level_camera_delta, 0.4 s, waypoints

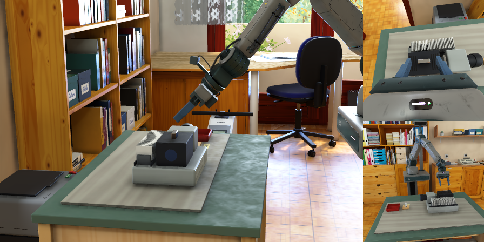R -7 370 1624, -70 71 13, 19 0 98, 65. Camera 1317, 0 23 97, 100 1 0

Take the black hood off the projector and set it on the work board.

R476553501500500500500
